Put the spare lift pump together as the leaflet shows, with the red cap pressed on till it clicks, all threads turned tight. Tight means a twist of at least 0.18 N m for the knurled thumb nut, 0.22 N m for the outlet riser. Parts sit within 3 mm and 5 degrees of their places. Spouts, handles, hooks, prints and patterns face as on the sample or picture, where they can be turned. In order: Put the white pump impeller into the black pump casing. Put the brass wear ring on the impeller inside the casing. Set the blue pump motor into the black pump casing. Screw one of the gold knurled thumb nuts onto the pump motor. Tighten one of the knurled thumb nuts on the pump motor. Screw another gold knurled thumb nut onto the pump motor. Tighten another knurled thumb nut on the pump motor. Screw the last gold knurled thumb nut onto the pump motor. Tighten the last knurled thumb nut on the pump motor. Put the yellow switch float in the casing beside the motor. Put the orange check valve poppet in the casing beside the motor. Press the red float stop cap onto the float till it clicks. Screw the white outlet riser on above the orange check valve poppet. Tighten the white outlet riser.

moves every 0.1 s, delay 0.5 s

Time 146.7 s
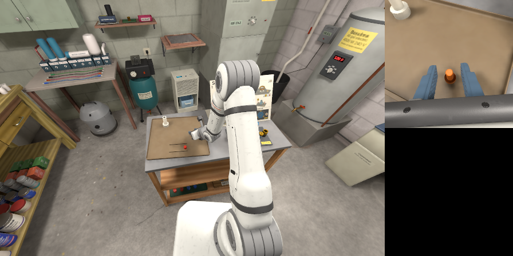C547 R504672399458564564584500555035e532546333

R501498500
R502489500
R507479500500501500500
R521472499500504500500
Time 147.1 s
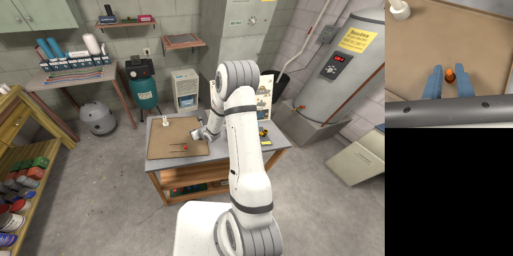C547 R504672399458564564584500555015e532546333

R535469499500507500500
R545469500500509500500
R548471499500510500500
R549473500500510499500
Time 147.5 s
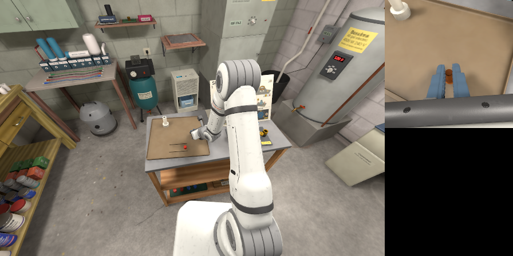C547 R504669399458564564584500554010e533543330

R549474500500510499500
R550475499500510500500
R551476499500510500500
R551477500500510500500
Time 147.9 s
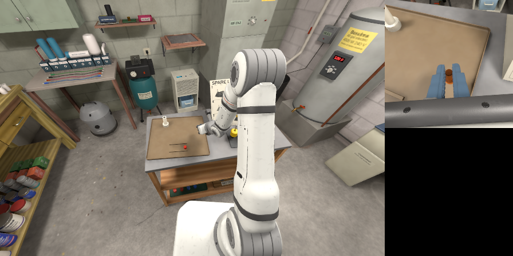C547 R520657399465564568589500545010e542533319

R551477500500510500500
R551477499500510500500
R551478499500510499500
R550479499500510499500
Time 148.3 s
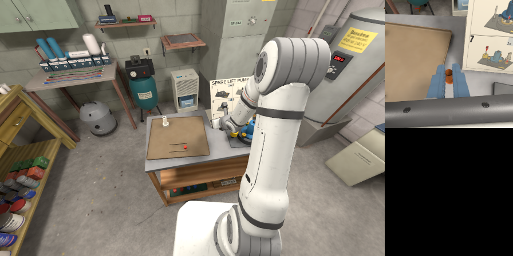C547 R541646398476564573595500532010e550526309

R550481499500510500500
R551485499500510500500
R551488499500510500500
R550493499500510500500
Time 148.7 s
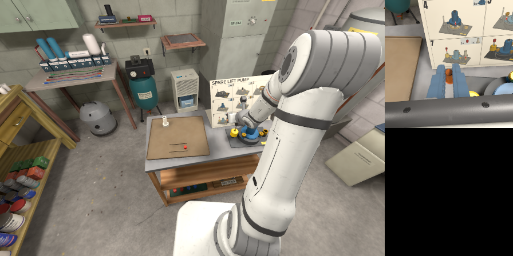C547 R563636397486564575598500517010e555523300

R549497499500510499500
R547504499500510499500
R544512499500509500500
R539520499500508500500
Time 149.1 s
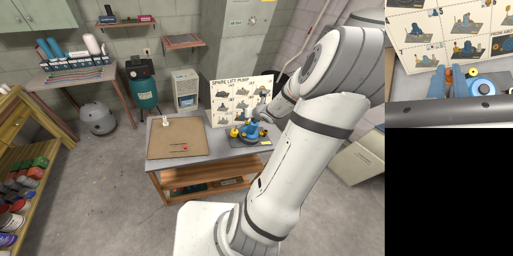C547 R585629396498565576600500503010e560522296

R532526499500506500500
R524531499500505500500
R518535499500504499500
R512536500
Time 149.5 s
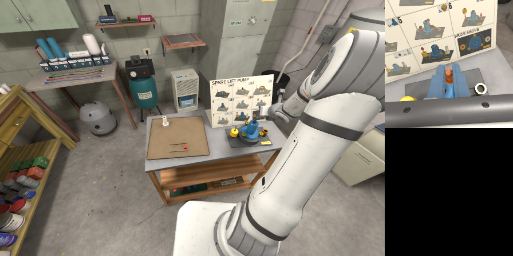C547 R606629396509565576599500488010e567524298

R507536500500502500500
R504531499
R502525499
R500513500
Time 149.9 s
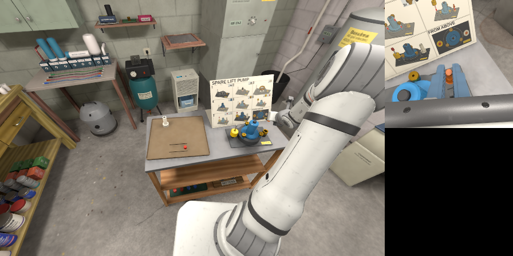C547 R619641395515565575598500480010e576531306

R500504500
hold
hold
R500504500
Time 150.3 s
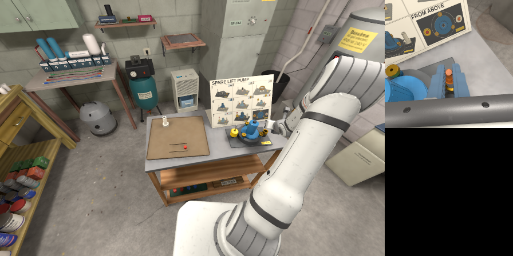C547 R622654395517565574598500478010e581538312

R499509500
R499511500
R500509500501500500500
R500509500
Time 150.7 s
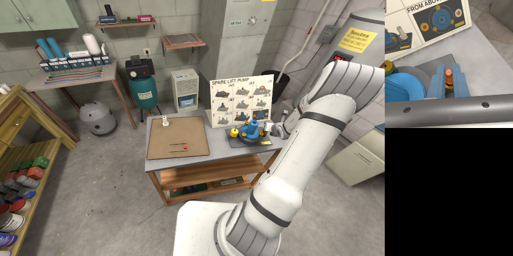C547 R622657395517565574597500478010e583540314

R500509499500500500500
R500505500
R500502500
hold
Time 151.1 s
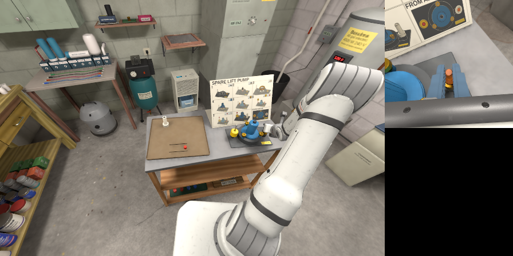C547 R622661395517564575598500478010e584542316

hold
R500499500500500500511
hold
R500500499
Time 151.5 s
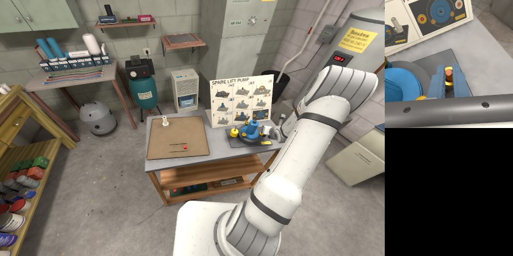C547 R622664395517564575598500478010e585544317

hold
R500498499
R500488498
R499476495
R495465485499499500500
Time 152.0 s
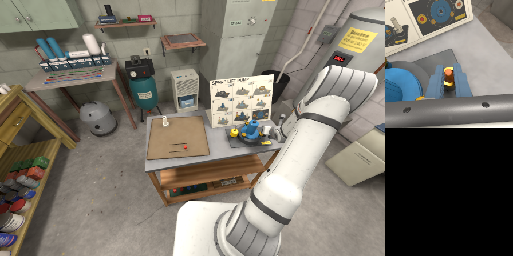C547 R622664395517564575598500478021e585544317

R489461475498498500505
R480462470497496501500
R470468472495494501500
R461476476493493501500
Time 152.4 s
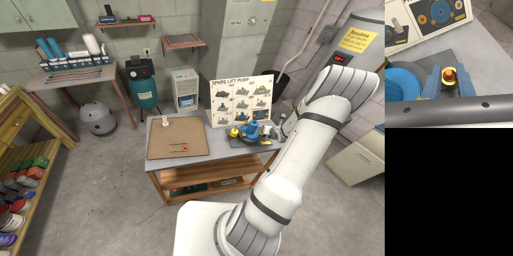C547 R622661394517564575598500478021e583540314

R453483479491491501500
R448491483490490501500
R446497487489490501500
R445502490489489501500
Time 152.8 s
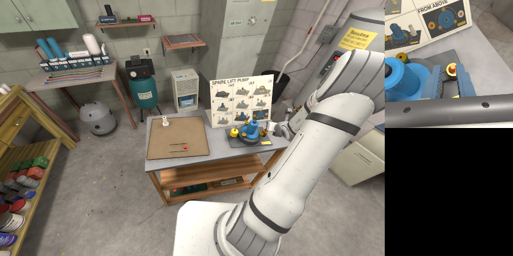C547 R615645384513567573598500482026e573527299

R445505492489489500500
R445509494489489499500
R445511495490489499500
R446512497490489499500
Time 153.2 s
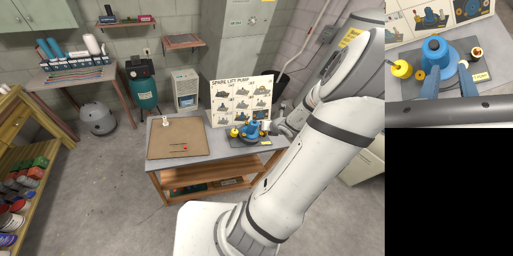C547 R595638376504576565600500495026e560520290

R447512497490489499500
R448513498490490499500
R449514498490490498500
R451514498490490497500
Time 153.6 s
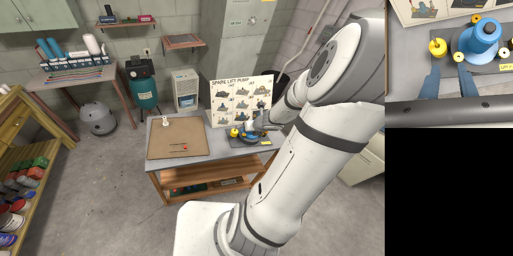C547 R571641373495586551599499511026e552518289

R452514498490490497500
R453513499491491497500
R453513499492491497500
R454513498492491497500
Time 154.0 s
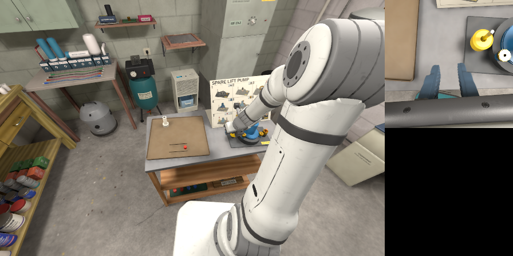C547 R549647372490592537597500526026e545519294

R456514498492491497500
R458514499492491497500
R459514499493492496500
R460514498493492496500
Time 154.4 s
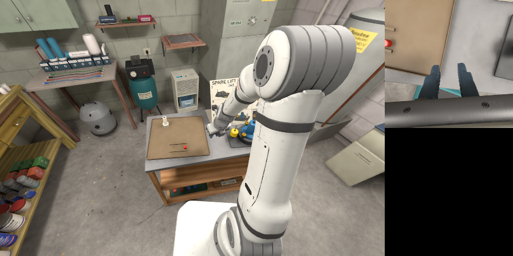C547 R528653371491597522592499540026e537523302

R463515498494492496500
R470516499495494497500
R478515499496496498500
R488509499498497499500
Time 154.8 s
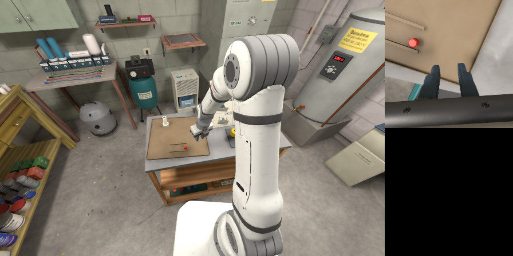C547 R509659371495599509586500552026e526528311

hold
R500500500
hold
hold
